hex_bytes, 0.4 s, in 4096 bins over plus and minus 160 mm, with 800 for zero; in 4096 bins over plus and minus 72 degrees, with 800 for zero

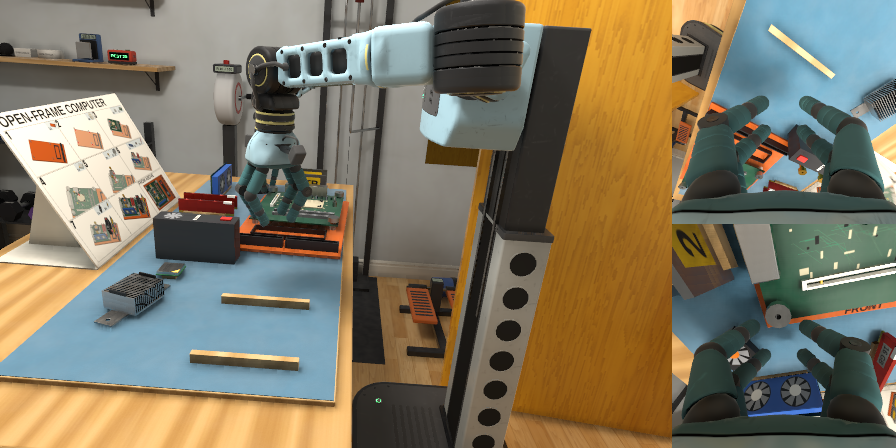R -177 342 1183, -9 100 2, -25 -1 -97, 40, tips 19 -33 132, 19 24 131, -19 23 131, -19 -24 131. L -87 253 716, 0 100 0, -86 0 -50, 30, tips 19 23 131, 19 -23 131, -19 -23 131, -19 23 131. Base. Camera 396, 2 35 94, 100 -6 0

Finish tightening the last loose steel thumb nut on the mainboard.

7FB808804800800800B757FD89C7EA80080080080080080080080080080280B806800800800B9E8008008008008008008008008008008008007FE7FC7FF
